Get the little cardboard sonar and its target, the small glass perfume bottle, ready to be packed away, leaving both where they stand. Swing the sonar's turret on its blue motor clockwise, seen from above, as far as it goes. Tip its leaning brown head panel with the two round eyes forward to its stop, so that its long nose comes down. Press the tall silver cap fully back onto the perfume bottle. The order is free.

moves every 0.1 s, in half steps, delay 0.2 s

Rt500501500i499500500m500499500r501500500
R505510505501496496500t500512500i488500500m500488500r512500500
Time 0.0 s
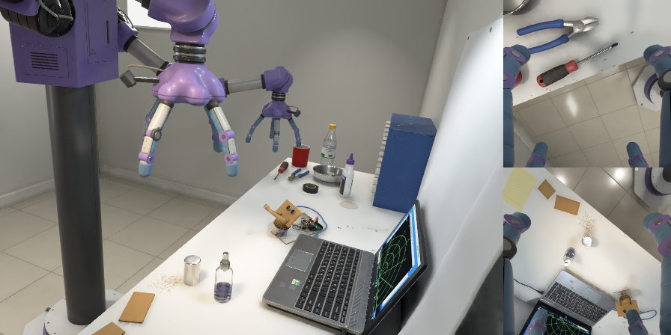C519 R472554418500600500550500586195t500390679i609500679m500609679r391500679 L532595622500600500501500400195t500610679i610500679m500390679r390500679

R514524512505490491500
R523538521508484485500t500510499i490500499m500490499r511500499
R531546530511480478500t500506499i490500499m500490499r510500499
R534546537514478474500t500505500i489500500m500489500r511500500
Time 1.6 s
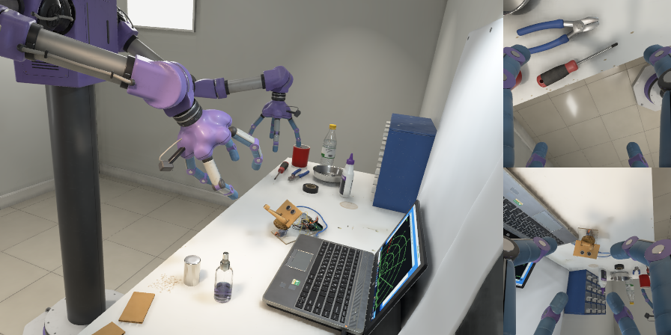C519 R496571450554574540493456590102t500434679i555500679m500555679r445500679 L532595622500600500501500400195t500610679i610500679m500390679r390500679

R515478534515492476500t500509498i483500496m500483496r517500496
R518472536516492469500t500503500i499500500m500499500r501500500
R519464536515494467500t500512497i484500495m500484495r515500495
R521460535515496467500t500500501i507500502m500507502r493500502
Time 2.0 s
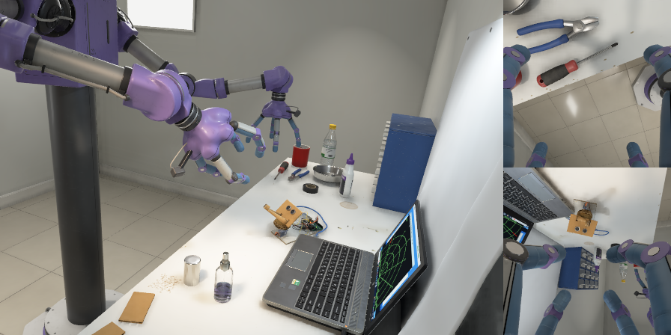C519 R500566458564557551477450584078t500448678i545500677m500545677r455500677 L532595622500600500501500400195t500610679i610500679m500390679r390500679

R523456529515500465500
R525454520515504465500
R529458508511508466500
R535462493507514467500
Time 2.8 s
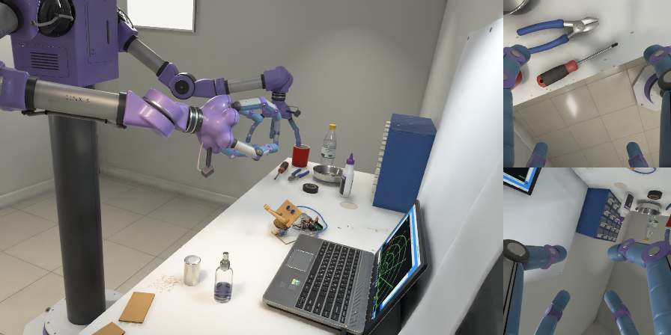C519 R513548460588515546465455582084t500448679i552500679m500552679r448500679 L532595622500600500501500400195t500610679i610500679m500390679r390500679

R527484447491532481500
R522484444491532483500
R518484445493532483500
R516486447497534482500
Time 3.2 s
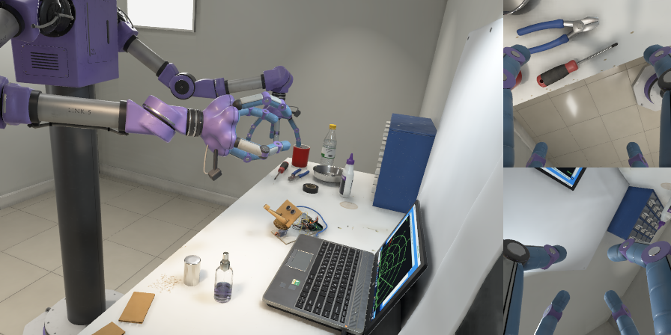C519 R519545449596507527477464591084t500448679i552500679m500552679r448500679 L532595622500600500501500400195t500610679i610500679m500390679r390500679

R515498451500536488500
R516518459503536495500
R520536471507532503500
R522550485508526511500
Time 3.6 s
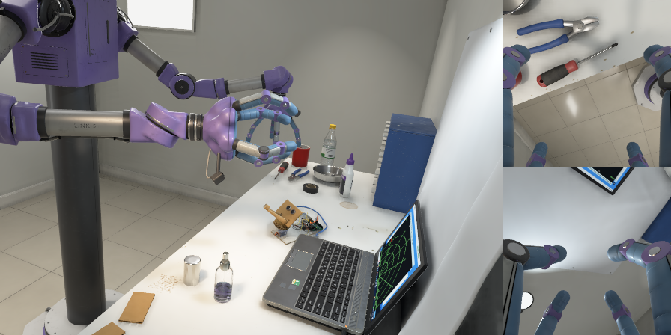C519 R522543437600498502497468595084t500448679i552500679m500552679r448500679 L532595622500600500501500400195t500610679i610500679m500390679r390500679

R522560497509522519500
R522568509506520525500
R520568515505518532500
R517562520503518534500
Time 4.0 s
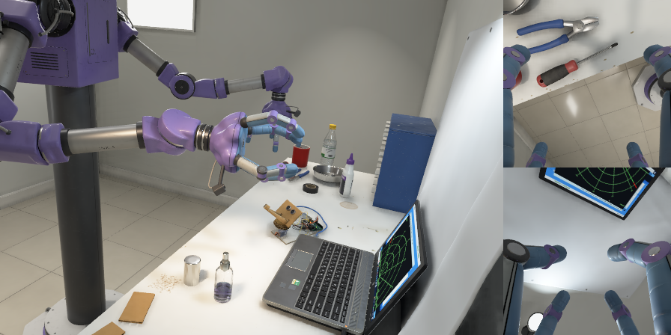C519 R527555434598508484518463591084t500448679i552500679m500552679r448500679 L532595622500600500501500400195t500610679i610500679m500390679r390500679

R512554525501516534500
R506546527499516535500
R501538532499514535500
R498534541497510537500
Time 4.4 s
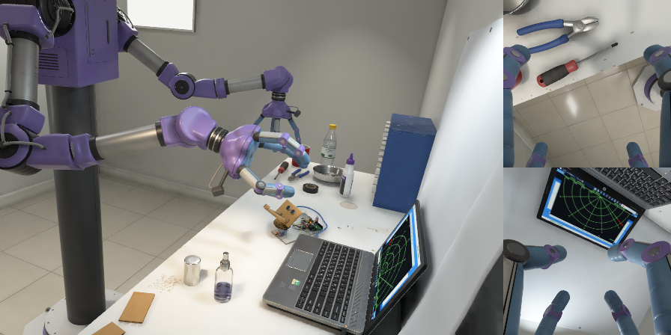C519 R530570439590534471539470587084t500448679i552500679m500552679r448500679 L532595622500600500501500400195t500610679i610500679m500390679r390500679

R495528547497506537500
R490522552497504537500
R486518555497502537500
R485516559495500537500
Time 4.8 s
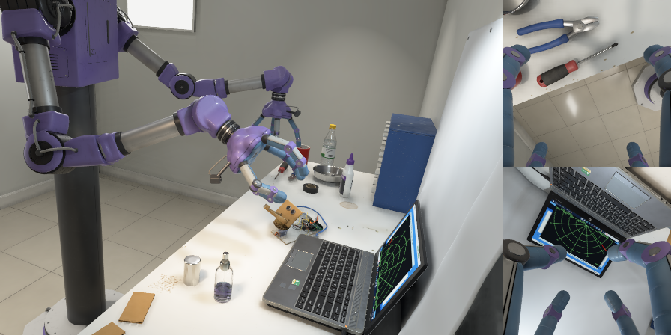C519 R529576447578553467549481585084t500448679i552500679m500552679r448500679 L532595622500600500501500400195t500610679i610500679m500390679r390500679

R485514559495496537500
R485512561495496537500
R485514561493494537500
R485516563493492537500
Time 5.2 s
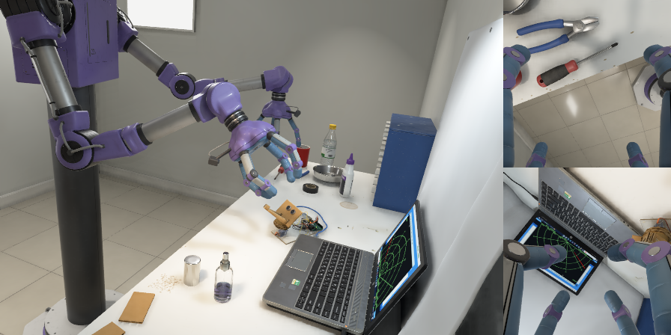C519 R525580460562571467550497587084t500448679i552500679m500552679r448500679 L532595622500600500501500400195t500610679i610500679m500390679r390500679

R485516561493492535500
R487516561491490536500
R492518552492492529500
R497522537493494521500
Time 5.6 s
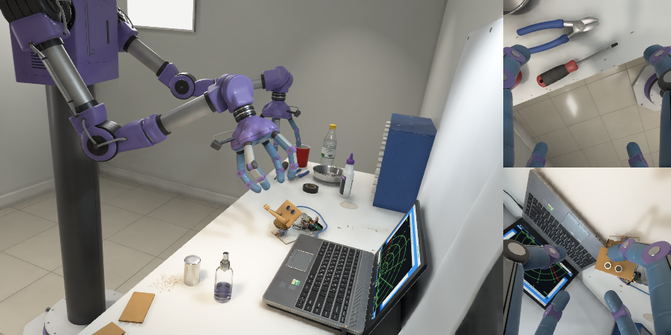C519 R521584473544583466542514589084t500448679i552500679m500552679r448500679 L532595622500600500501500400195t500610679i610500679m500390679r390500679

R499518520496496513500
R501508508499498506500
hold
hold
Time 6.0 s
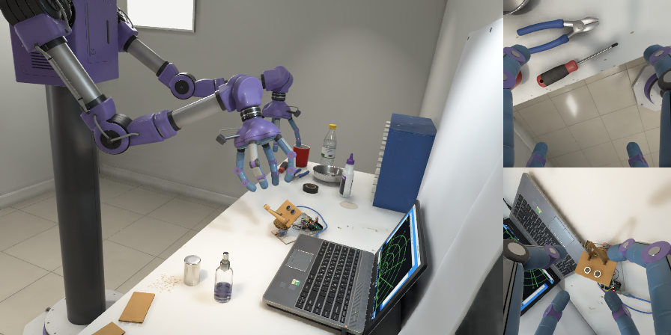C519 R520588480534587464535523591084t500448679i552500679m500552679r448500679 L532595622500600500501500400195t500610679i610500679m500390679r390500679

hold
Rt500504501i499500501m500499501r501500501
Rt500523503i500502506m500500506r500501506
Rt500549498i487503509m499487509r513502509
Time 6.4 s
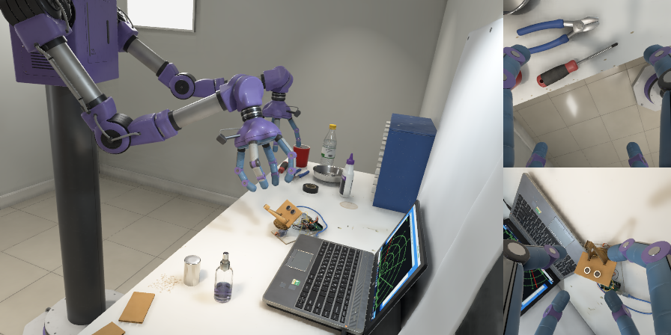C519 R520588480534587464536523591084t500448679i552500679m500552679r448500679 L532595622500600500501500400195t500610679i610500679m500390679r390500679

Rt500566484i481504508m499481508r519503508
Rt500553480i481504504m499481504r519503504
hold
Rt500511493
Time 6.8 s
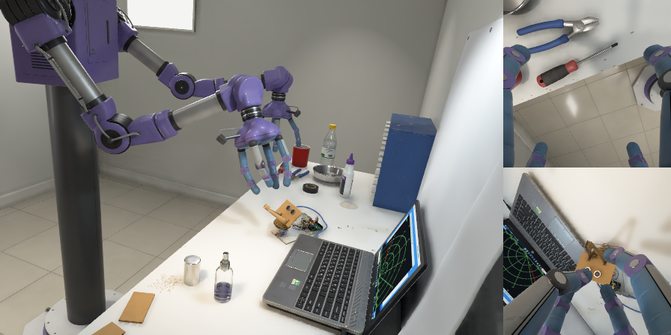C519 R520588480534587464536523591003t500516669i538504690m499538690r461503690 L532595622500600500501500400195t500610679i610500679m500390679r390500679

Rt500502498i496500499m500496499r504500499
Rt500499500i489498490m500487490r510499490
Rt500486510i494496471m501493471r506497470
Rt500478514i505495452m501500451r500497452
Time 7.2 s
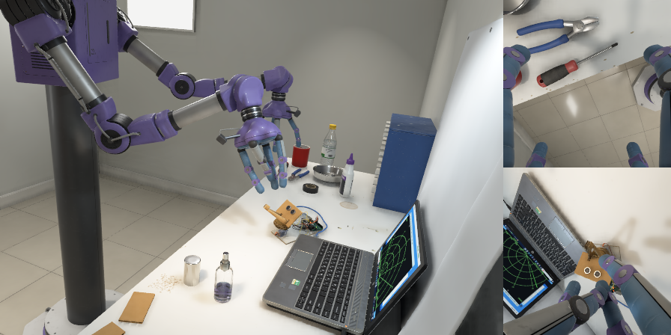C519 R520588480534587464536523591000t500525663i527505687m499530688r472504687 L532595622500600500501500400195t500610679i610500679m500390679r390500679

Rt500475516i512497459m501506451r488498456
Rt500478514m501499464r487499475
Rt500492504i507500494
Ri504500496m500503497r496500497
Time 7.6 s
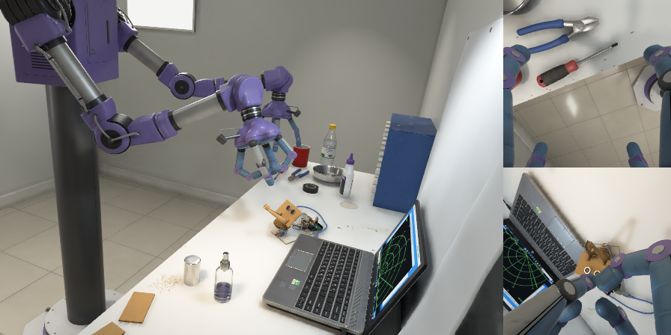C519 R520588480534587464536523591007t500504677i529500639m500531638r472501637 L532595622500600500501500400195t500610679i610500679m500390679r390500679

Rt500499501i502500496m500501498r498500499
R503510495
R512526488
R521542481
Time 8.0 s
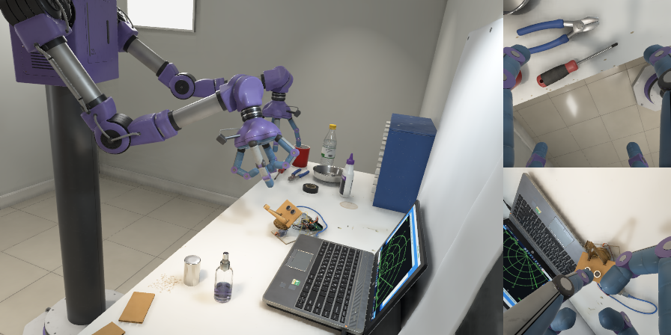C519 R520589480534587464536523591015t500500679i534500633m500534632r466500632 L532595622500600500501500400195t500610679i610500679m500390679r390500679

R525552478
R519552481
R510546488
R501536496
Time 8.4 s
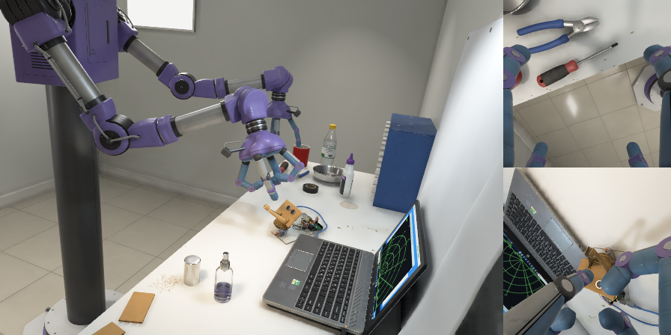C519 R524598476533587464536523590015t500500679i534500632m500534632r466500632 L532595622500600500501500400195t500610679i610500679m500390679r390500679

R491522497
R487512496
R487510496
R489512496
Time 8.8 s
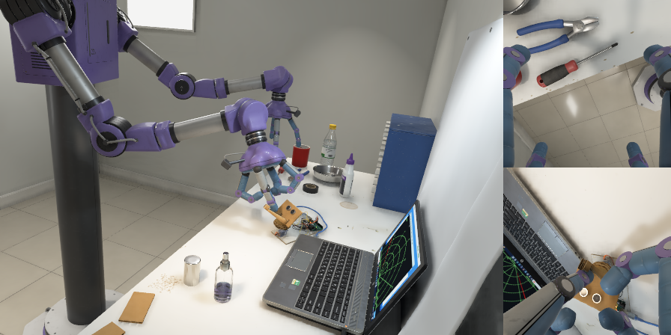C519 R524604475533587464536523591015t500500679i534500632m500534632r466500632 L532595622500600500501500400195t500610679i610500679m500390679r390500679

R487512496
R489512496
R489514496
R491514497
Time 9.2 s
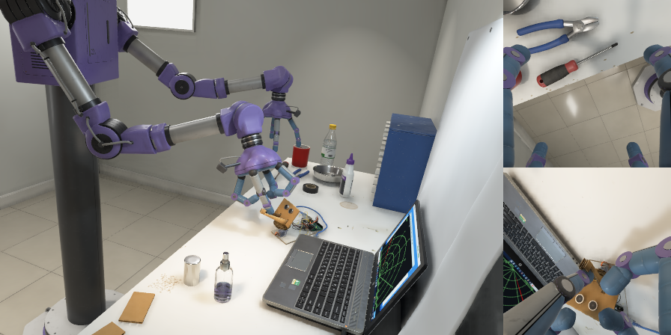C519 R521607474534587464536523591015t500500679i534500632m500534632r466500632 L532595622500600500501500400195t500610679i610500679m500390679r390500679

R494512499
R496510499
R496510499
R496506499
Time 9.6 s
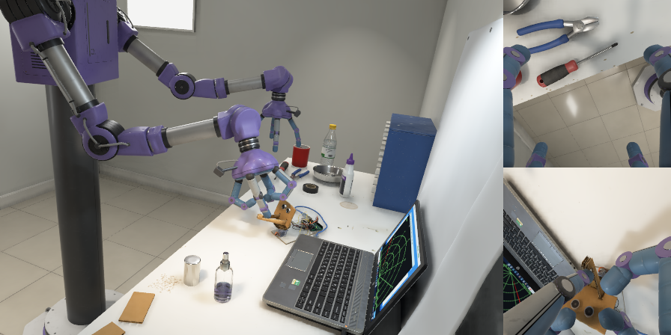C519 R520609473534587464536523591015t500500679i534500632m500534632r466500632 L532595622500600500501500400195t500610679i610500679m500390679r390500679

hold
hold
hold
R499502504
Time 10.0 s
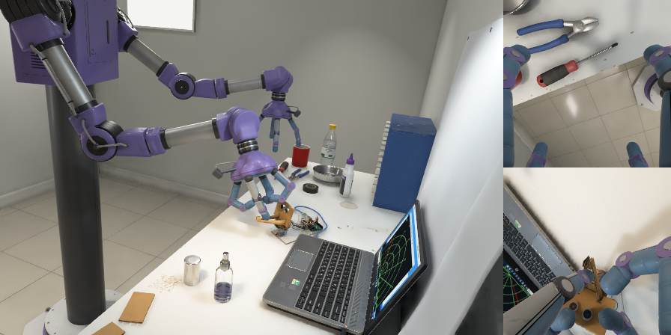C519 R519610473534587464536523591015t500500679i534500632m500534632r466500632 L532595622500600500501500400195t500610679i610500679m500390679r390500679

R497502509
R498500510
R498500510
R498500512500502502500
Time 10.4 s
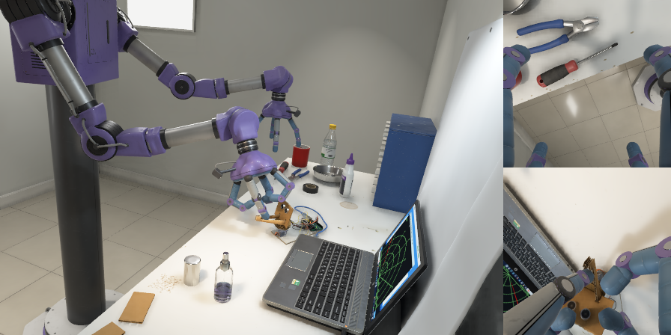C519 R519610475534587464536523591015t500500679i534500632m500534632r466500632 L532595622500600500501500400195t500610679i610500679m500390679r390500679

R498500516
R499500518
R499500518
R501500518500502502500
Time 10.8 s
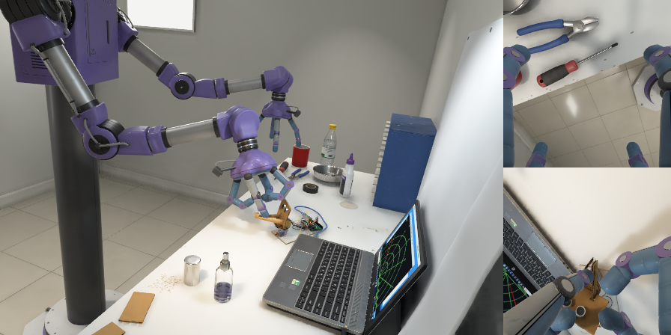C519 R518610478533588464536523590015t500500679i534500632m500534632r466500632 L532595622500600500501500400195t500610679i610500679m500390679r390500679

R503500520
R505500519
R505500519500502500500
R507500519
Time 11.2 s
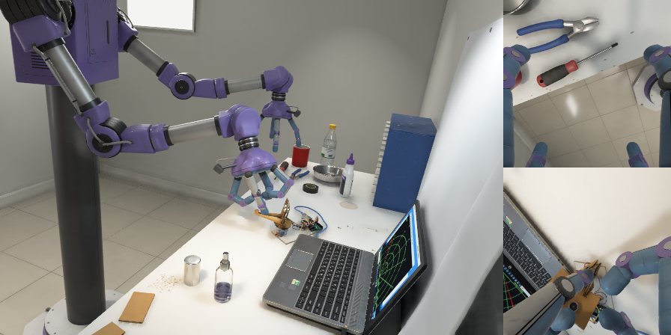C519 R519610481532588464537524590015t500500679i534500632m500534632r466500632 L532595622500600500501500400195t500610679i610500679m500390679r390500679

R507502519500502502500
R509502519
R511502519
R513500516
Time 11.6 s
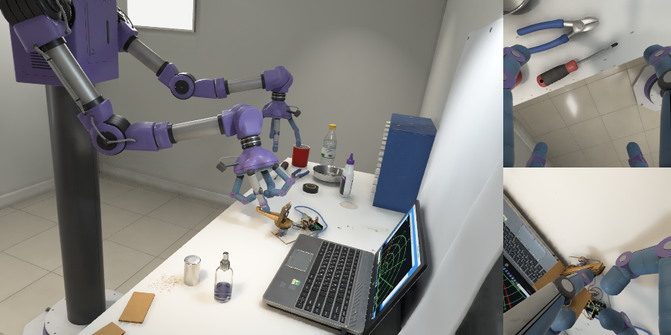C519 R520610485530588464538524589015t500500679i534500632m500534632r466500632 L532595622500600500501500400195t500610679i610500679m500390679r390500679

R512502514502502500500
R512502514502502502500
R512502514
R514500512
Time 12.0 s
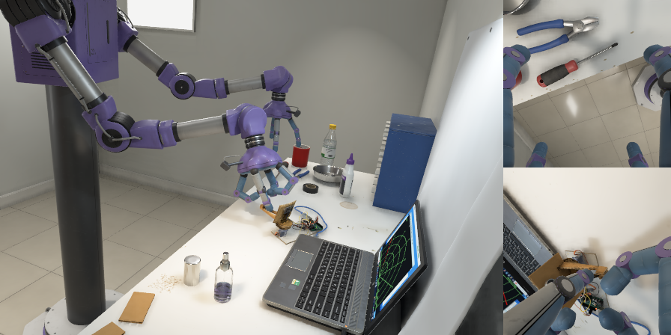C519 R523611489529589464539523589015t500500679i534500632m500534632r466500632 L532595622500600500501500400195t500610679i610500679m500390679r390500679

R513502508500502500500
R513500506t500501499
R511502506
R509502507
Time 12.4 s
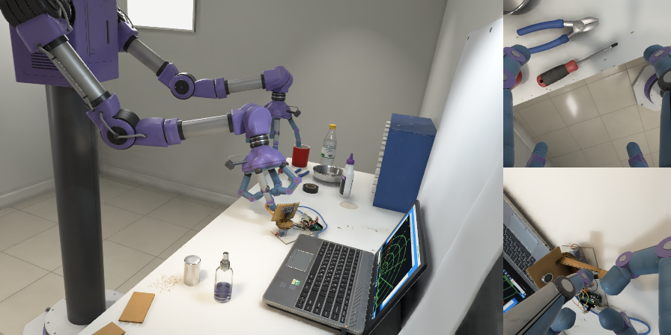C519 R526611491529589464539524589015t500500679i534500632m500534632r466500632 L532595622500600500501500400195t500610679i610500679m500390679r390500679

R507502505
R505500503500500500500
hold
hold
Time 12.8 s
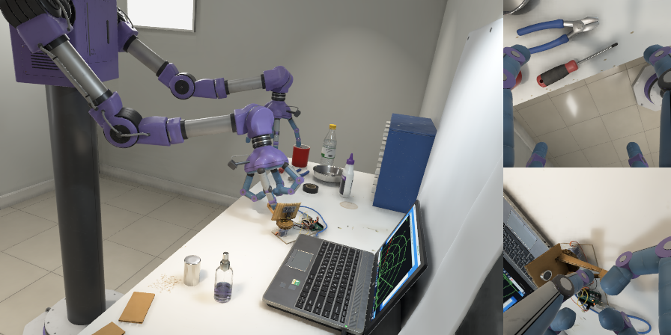C519 R527611492529589464540524589015t500500678i534500632m500534632r466500632 L532595622500600500501500400195t500610679i610500679m500390679r390500679

hold
R502500500
R502498500t500500501
hold
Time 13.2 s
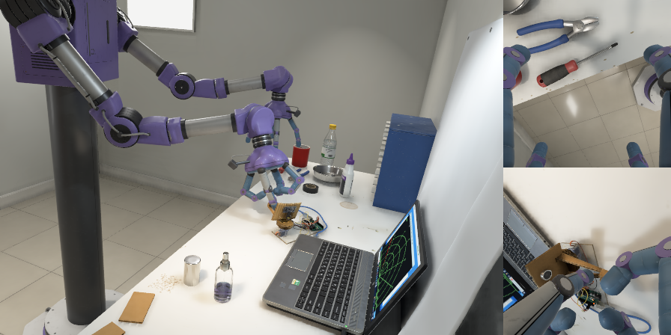C519 R527611492529589464539524589015t500500678i534500632m500534632r466500632 L532595622500600500501500400195t500610679i610500679m500390679r390500679

R500498498
R502496498t500503498
R502496498t500504497
R504492497t500499500
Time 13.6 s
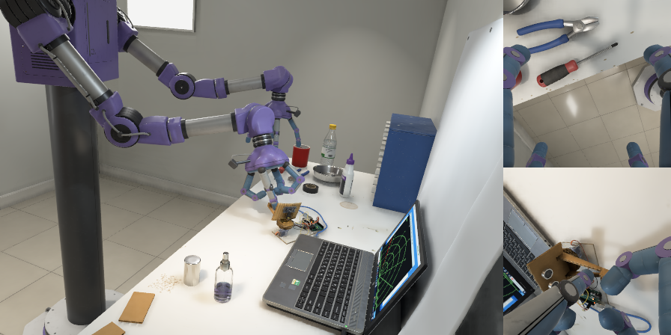C519 R528610492529589464539524589014t500501679i534500632m500534632r466500632 L532595622500600500501500400195t500610679i610500679m500390679r390500679

R503488495
R502474498
R500456498
R500432498
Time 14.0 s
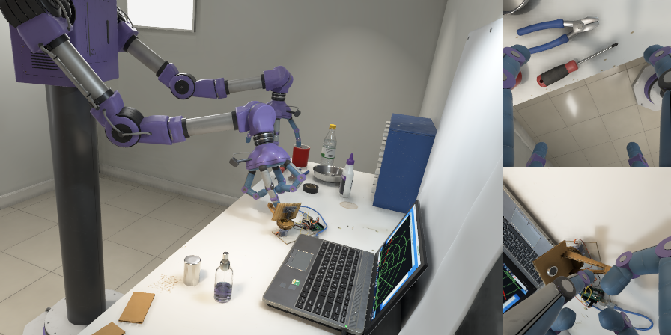C519 R528608491529589464539524589014t500501678i534500632m500534632r466500632 L532595622500600500501500400195t500610679i610500679m500390679r390500679

R495416493
R482414476500502502500
R467424454502504502500
R453448430507512503500
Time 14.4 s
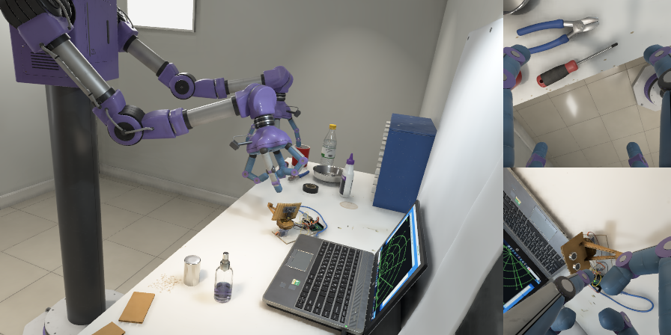C519 R526591489529589464540523589014t500500679i534500632m500534632r466500632 L532595622500600500501500400195t500610679i610500679m500390679r390500679

R445470417511520504500
R445480413513526504500
R445484417513526504500
R453486430513526504500
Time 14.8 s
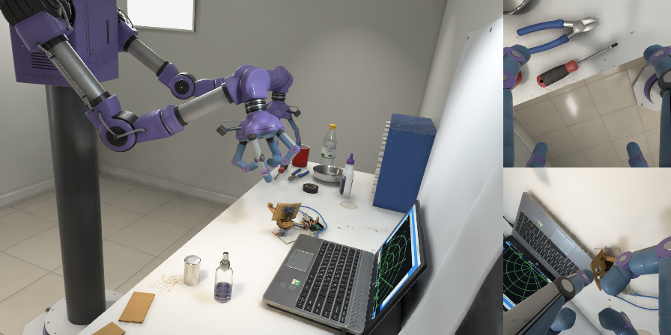C519 R517583476525591466548519586014t500500679i534500632m500534632r466500632 L532595622500600500501500400195t500610679i610500679m500390679r390500679

R466490446511522504500
R481496468507514505500
hold
R500500498
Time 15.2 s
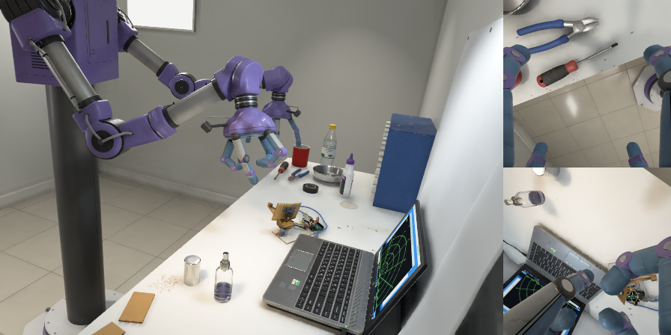C519 R508580463518594470561513578014t500500679i534500632m500534632r466500632 L532595622500600500501500400195t500610679i610500679m500390679r390500679

hold
Rt500499500m500500501
Rt500484507i505500513m500504514r496500513
Rt500448513i524500537m500524537r476500537
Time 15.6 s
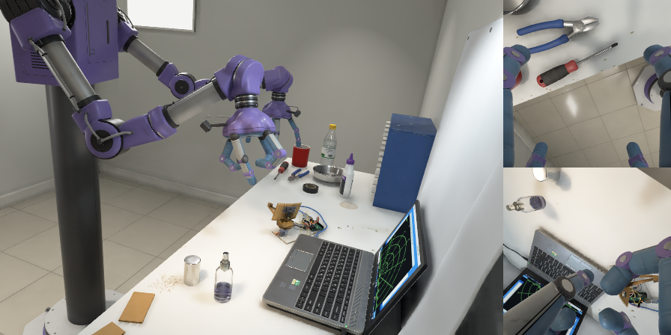C519 R507580462517594471562513577014t500500679i534500632m500534632r466500632 L532595622500600500501500400195t500610679i610500679m500390679r390500679

Rt500421507i556500544m500555544r445500544
Rt500415494i567499529m500567529r432500529
Rt500446489m500548509
Ri522500499
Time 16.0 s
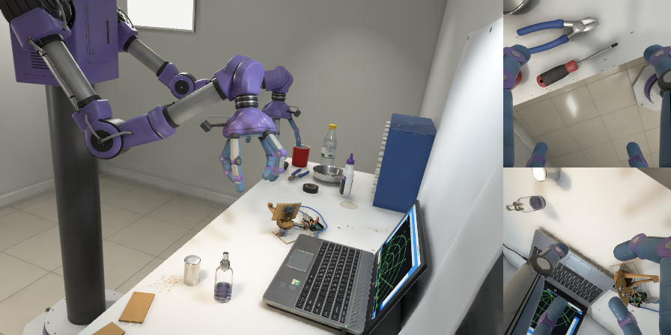C519 R507580462517594471562513577121t500433691i574501677m500574677r427500677 L532595622500600500501500400195t500610679i610500679m500390679r390500679

Rt500490495i507500498m500507498r493500498
Rt500493497i503500499r498500499
hold
Rm500501500
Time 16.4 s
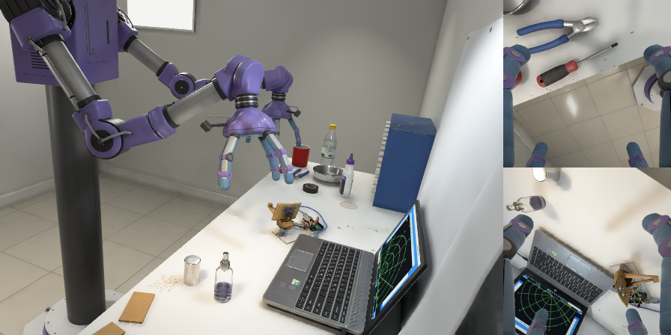C519 R507580462517594471562513577195t500392680i608500679m500608679r391500679 L532595622500600500501500400195t500610679i610500679m500390679r390500679

Rt500508500i494500500m500494500r506500500
R495500495502504500500t500514500i488500500m500487500r513500500
R492502489504506499500t500512500i488500500m500488500r512500500
R492502485504508501500t500508500i489500500m500489500r512500500
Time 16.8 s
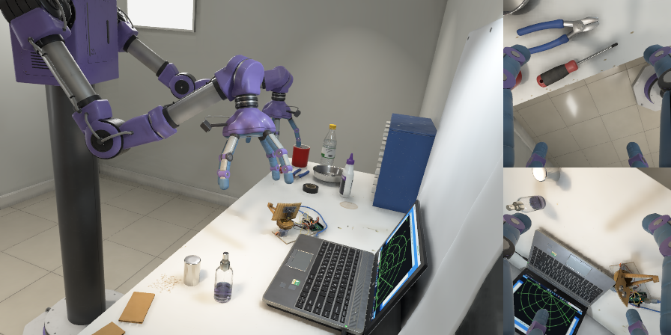C519 R507580462516594471562513577191t500395679i605500679m500605679r395500679 L532595622500600500501500400195t500610679i610500679m500390679r390500679

R490502485504508501500t500505500i489500500m500488500r512500500
R487502482504508501500t500505500i488500500m500488500r512500500
R487504480504508501500t500506500i489500500m500489500r512500500
R487504478504510501500t500508500i488500500m500488500r512500500
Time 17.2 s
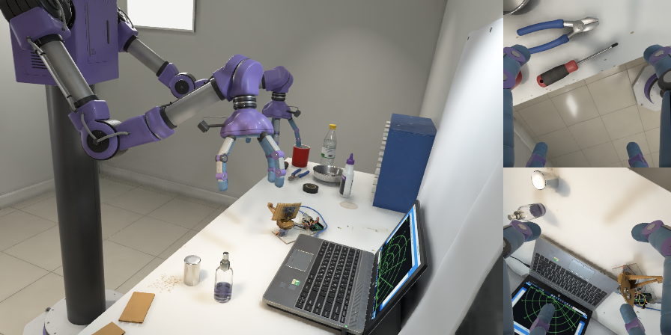C519 R505581459515595473567511574163t500406679i590500679m500589679r411500679 L532595622500600500501500400195t500610679i610500679m500390679r390500679

R484504476506510501500t500509500i488500500m500488500r512500500
R482502472506510501500t500509500i488500500m500488500r512500500
R481502470504510501500t500509500i488500500m500488500r512500500
R482504472506510501500t500509500i488500500m500488500r512500500
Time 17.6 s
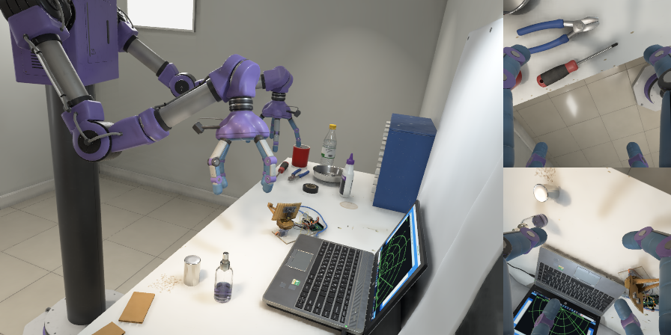C519 R501581454512596475572509569138t500417679i575500679m500574679r426500679 L532595622500600500501500400195t500610679i610500679m500390679r390500679

R480504473506510501500t500509500i488500500m500488500r512500500
R479504471506512501500t500511500i488500500m500488500r512500500
R481504470506512501500t500512500i488500500m500488500r512500500
R481504470507510503500t500512500i488500500m500488500r512500500
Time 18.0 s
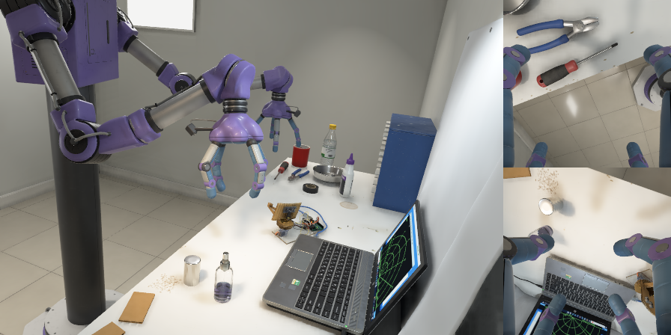C519 R497582448510597479578506563108t500430679i559500679m500558679r443500679 L532595622500600500501500400195t500610679i610500679m500390679r390500679

R479504471507510503500t500512500i488500500m500488500r512500500
R479504471506512501500t500512500i493500500m500495500r505500500
R481504470506512501500t500512500i494500500m500494500r505500500
R481504470506510501500t500512500i496500500r503500500
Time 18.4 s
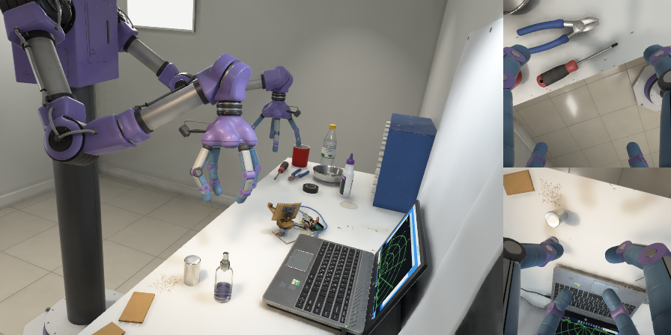C519 R493583442507598482582505557081t500444679i546500679m500546679r455500679 L532595622500600500501500400195t500610679i610500679m500390679r390500679

R481506470506510501500t500504499i492500498m500491498r509500498
R479504471506512501500t500517493i472500488m500472488r528500488
R480504473506512501500t500506498i492500497m500492497r507500497
R480506473506510501500t500515495i483500492m500483492r517500492
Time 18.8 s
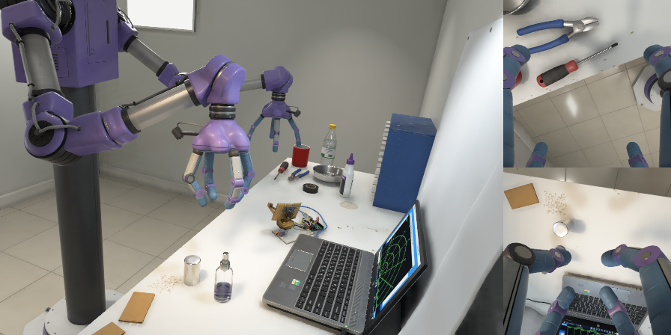C519 R488584435505599486587503549053t500460677i532500676m500532676r468500676 L532595622500600500501500400195t500610679i610500679m500390679r390500679

R481506470506510501500t500494504i516500506m500516506r484500506
R481508470506510501500
R481508470506510501500t500491504
R481508470506512501500
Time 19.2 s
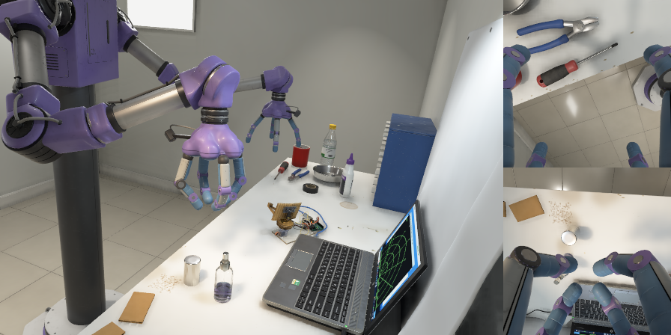C519 R484586430503599490591501542052t500462678i534500677m500534677r466500677 L532595622500600500501500400195t500610679i610500679m500390679r390500679

R482510472506512501500i502500501m500502501
R482512474506510501500
R482514476504508501500
R487514480504508501500
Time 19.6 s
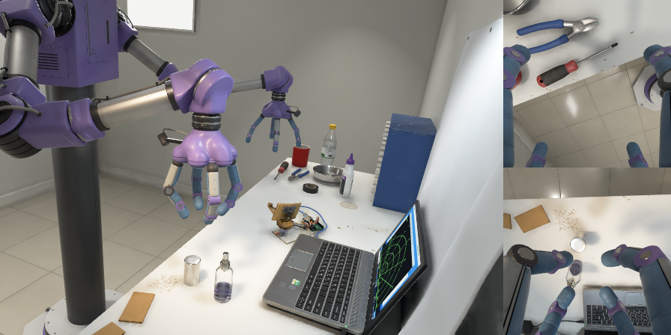C519 R480587425502600494593500536061t500459679i541500679m500541679r460500678 L532595622500600500501500400195t500610679i610500679m500390679r390500679

R489514483504510501500
R492514487506510501500
R495516491506508501500
R497516496504506501500
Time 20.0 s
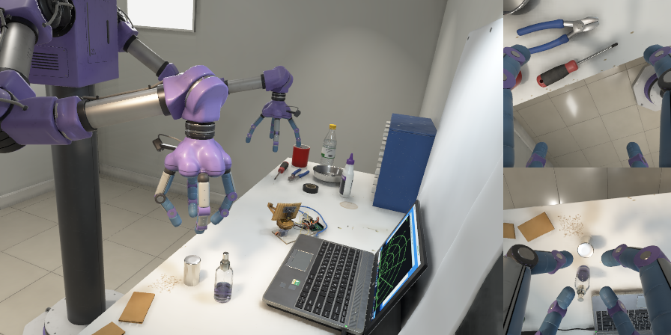C519 R477591420500600497596500528062t500459679i541500679m500541679r460500678 L532595622500600500501500400195t500610679i610500679m500390679r390500679

R498514498502506500500
R498508500502504500500
hold
R502500500
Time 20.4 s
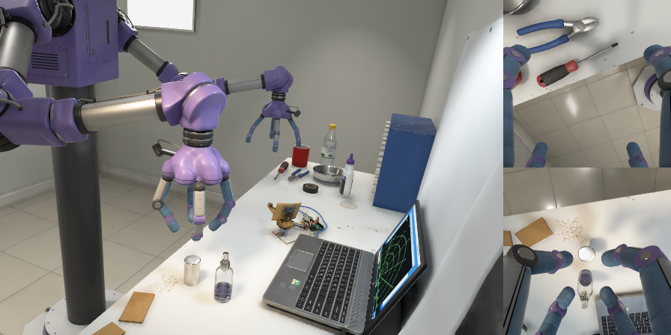C519 R476594420500600500597500524061t500459679i541500679m500541679r460500678 L532595622500600500501500400195t500610679i610500679m500390679r390500679

hold
R500504500
R500520500
R500542498
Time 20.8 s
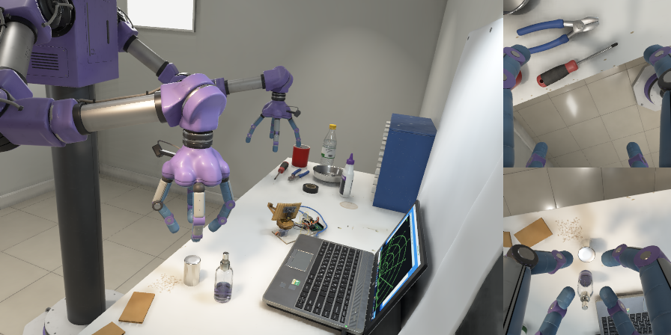C519 R477594420500600500597500524061t500459679i541500679m500541679r460500678 L532595622500600500501500400195t500610679i610500679m500390679r390500679

R498564498
R498576500
R498576500
R500568500
